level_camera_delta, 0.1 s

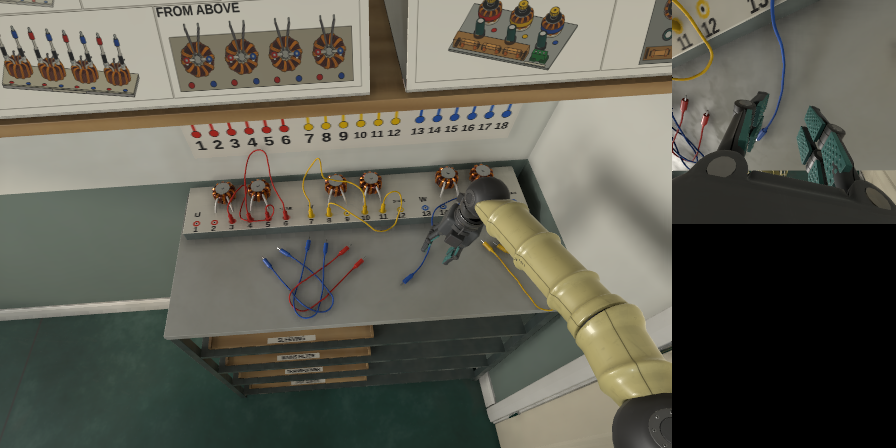R 237 893 503, -23 97 5, 85 22 -48, 50. Base. Camera 965, -2 84 54, 100 3 0

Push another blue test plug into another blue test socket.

R478502486490520483500 B500500500
